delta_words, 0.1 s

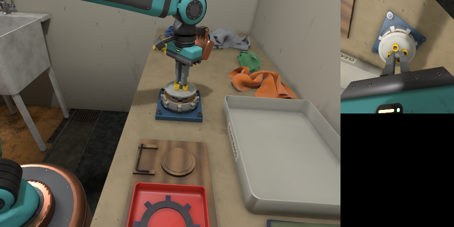R 50 342 635, 0 100 0, -67 0 74, 14. Camera 460, 2 61 79, 100 -4 0

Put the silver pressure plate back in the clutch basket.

R left 1 down 3 tipaway 0 close 13
